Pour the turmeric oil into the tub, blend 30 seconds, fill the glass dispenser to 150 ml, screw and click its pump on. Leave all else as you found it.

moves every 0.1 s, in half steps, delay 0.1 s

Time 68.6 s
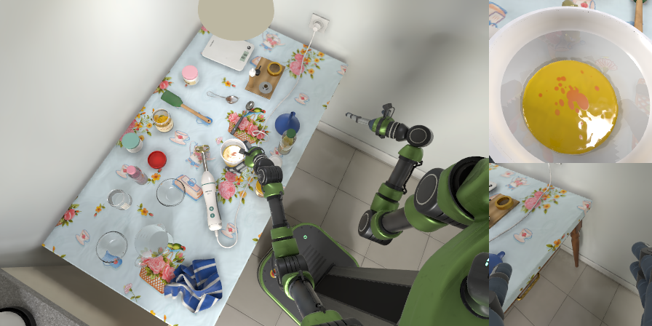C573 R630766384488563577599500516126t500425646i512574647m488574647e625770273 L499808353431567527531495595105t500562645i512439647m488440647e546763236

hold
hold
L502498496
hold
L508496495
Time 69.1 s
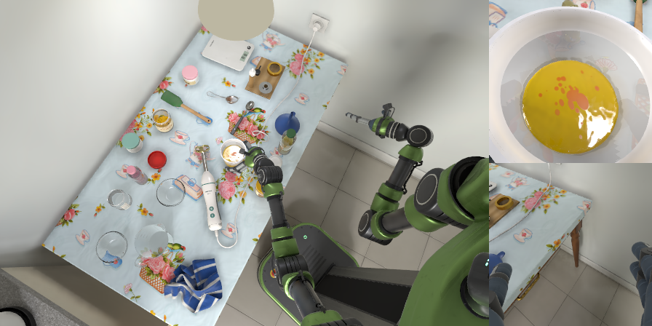C573 R630766384488563577599500516126t500425646i512574647m488574647e625770273 L499808353431567527531495595105t500562646i512439647m488440647e546763236

L516492493
L529484486
L543474479
L556458474
L564440472
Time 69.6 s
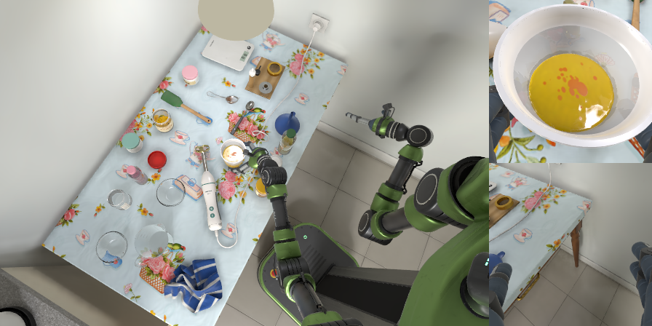C573 R630766384488563577599500516126t500425646i512574647m488574647e625770273 L506804350431567527531495595105t500562646i512439647m488440647e548765232

L562426470500502500500
L552416468500504502500
L528422462502512504500
L497432458502520506500
L463450450505528510500
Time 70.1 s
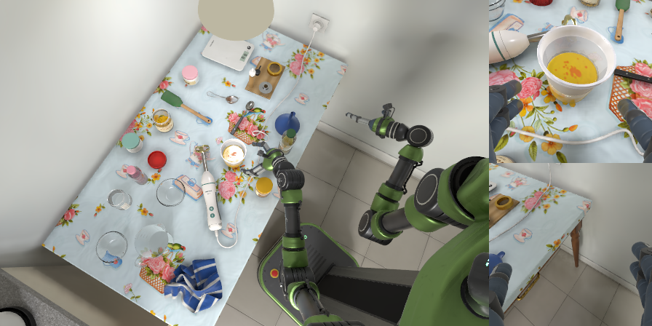C573 R630766384488563577599500516126t500425646i512574647m488574647e625770273 L515789344431566530536494593105t500562646i512439647m488440647e551767224

L436462448505536512500
L422470443505540514500
L416472443505542514500
L420472447507540514500
L429474453507538514500
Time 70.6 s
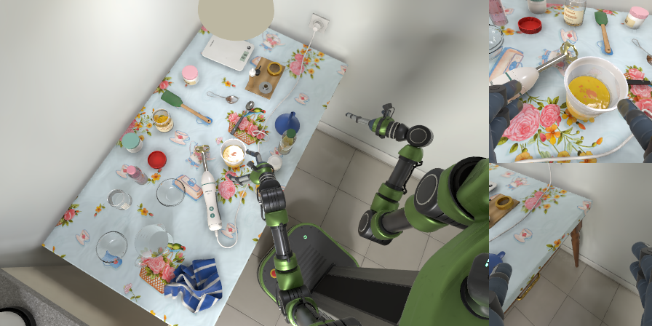C573 R630766384488563577599500516126t500425646i512574647m488574647e625770273 L501781332438559551561496579105t500562646i512439647m488440647e549770209

L447480463505530510500
L464486474503522508500
L481492487489522519500
L492496495474532536500
L498496498456546555500
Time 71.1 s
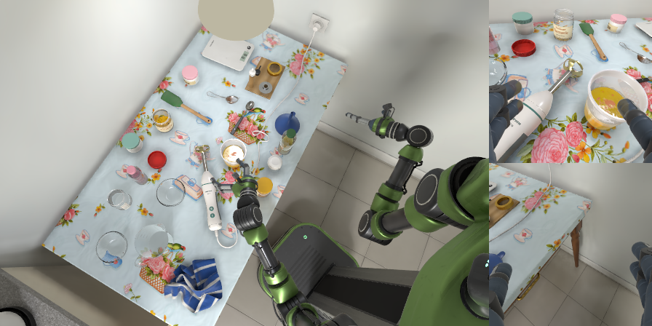C573 R630766384488563577599500516126t500425646i512574647m488574647e625770273 L491777326444553564577504563105t500562646i512439647m488440647e548770207

L500498498440556568500
L500498498433562577500
L500498498431564579500
L500500498431566579500
L502498498429566579500
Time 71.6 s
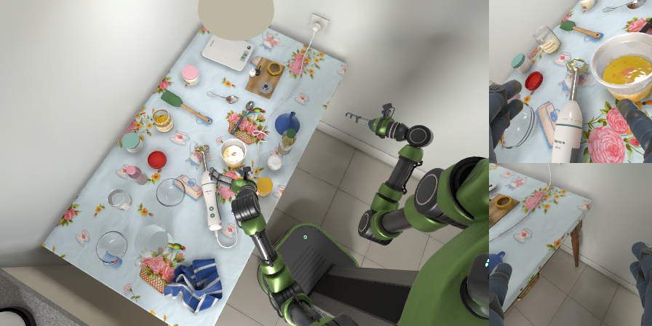C573 R630766384488563577599500516126t500425646i512574647m488574647e625770273 L491777327445552565570571502105t500562646i512439647m488440647e544768218

L502500498429564581500
L502498498431564581500
L502498498431564581500
L502498498431566581500
L500498498431566581500
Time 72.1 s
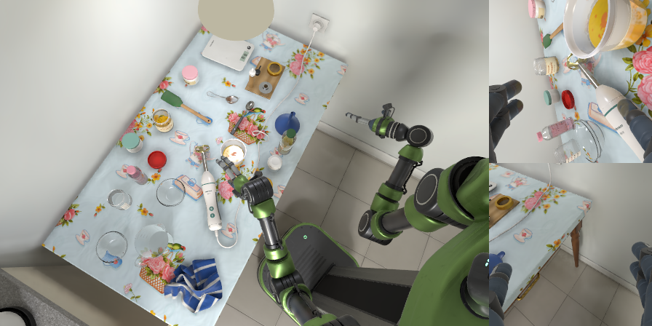C573 R630766384488563577599500516126t500425646i512574647m488574647e625770273 L491777326445553565511581443105t500562646i512439647m488440647e545767225

L500498498431564581500
L500498496431564581500
L500500496431564581500
L500500496437560574500
L500500496446550564500
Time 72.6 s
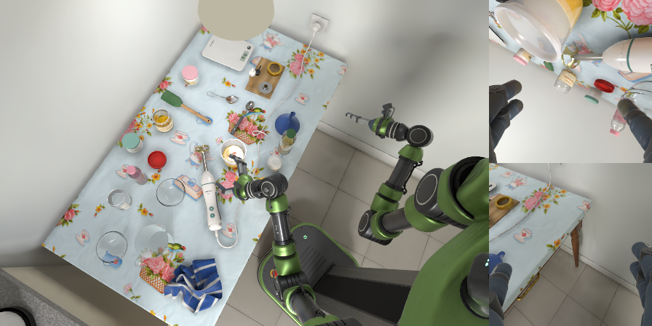C573 R630766384488563577599500516126t500425646i512574647m488574647e625770273 L491777327445553564438526426105t500562646i512439647m488440647e548768222

L498500494463536541500
L495502490477520518500
L489504485484514499500
L482508477483514487500
L474514470477518482500
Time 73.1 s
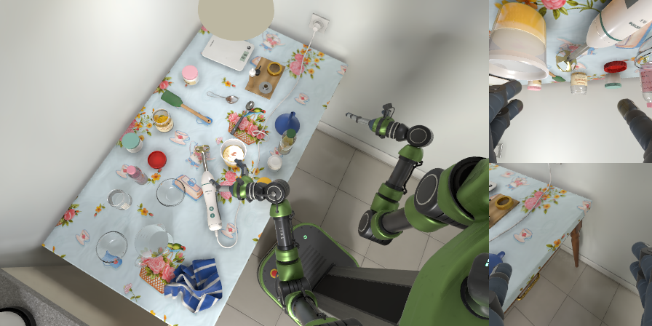C573 R630766384488563577599500516126t500425646i512574647m488574647e625770273 L490778325449558563420494440105t500562646i512439647m488440647e548768218

L470516464472520478500
L467516462468522476500
L467516462468522476500
L467518462468524476500
L467518462468524476500
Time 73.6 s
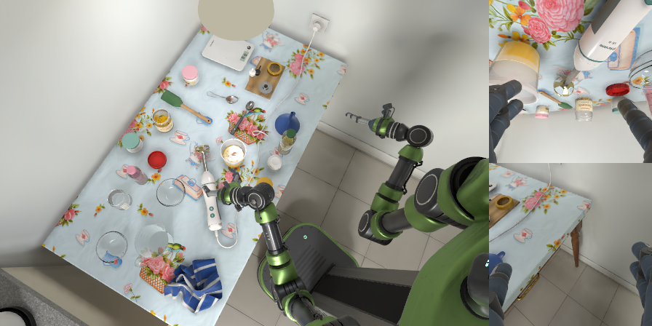C573 R630766384488563577599500516126t500425646i512574647m488574647e625770273 L484782317470579554411497455105t500562646i512439647m488440647e544768219

L468518464468522476500
L468518464468522476500
L468518464466522476500
L468518464466524478500
L470518466470522478500
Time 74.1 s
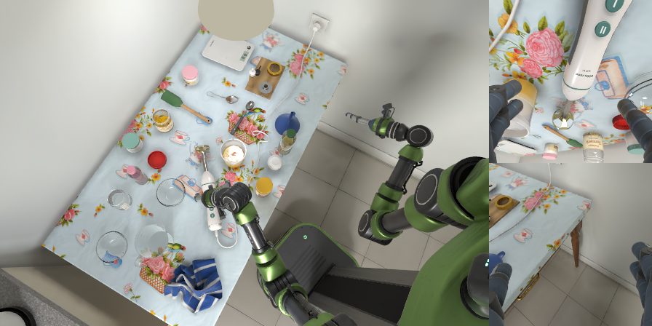C573 R630766384488563577599500516126t500425646i512574647m488574647e625770273 L477787309495593536404506472105t500562646i512439647m488440647e536765226

L472516470473520480500
L478512475479514485500
L485508483485510489500
L493504490492506495500
hold
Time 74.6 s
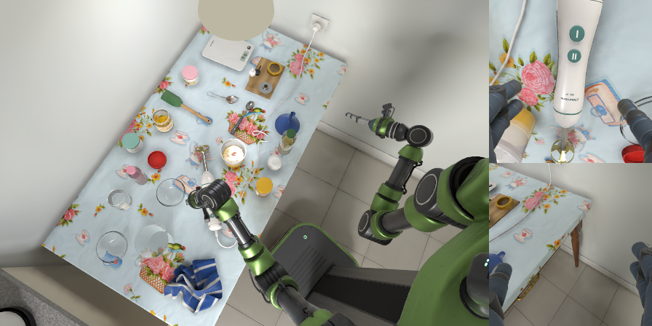C573 R630766384488563577599500516126t500425646i512574647m488574647e625770273 L472791303511598519403514482105t500562646i512439647m488440647e530763230

hold
hold
L502508500t500493500i500506500m500506500
L502520500t500488500i500511500m500511500
L504538504t500488500i500511500m500511500
